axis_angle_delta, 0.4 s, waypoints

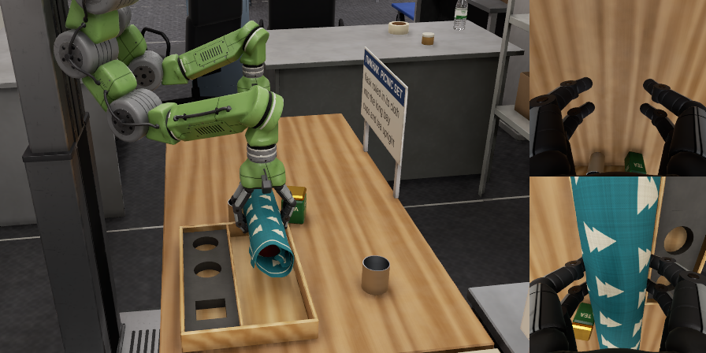R 366 -370 127, 0 0 -100, -100 -4 0, 64, tips 18 -40 146, 18 40 146, -18 40 147, -18 -40 146. L 393 175 126, 0 0 -100, 100 0 0, 63, tips 18 39 147, 18 -40 147, -18 -40 147, -18 40 147. Base. Camera 270 -1496 806, 8 89 -45, 99 -10 -2

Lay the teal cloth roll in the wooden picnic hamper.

right position: 0.0 0.0 0.1; gripper: 4.9; thumb: 0.0 3.0 -0.8; index: 0.0 -4.5 -1.6; middle: 0.0 -4.5 -1.6; ring: 0.0 4.3 -1.5
left position: 0.0 0.0 0.0; rotation: -0.18 -0.98 0.02 0.1; gripper: 6.3; thumb: 0.0 0.1 0.0; index: 0.0 0.0 0.0; middle: 0.0 0.0 0.0; ring: 0.0 0.0 0.0
base: 0.0 -1.8 0.0
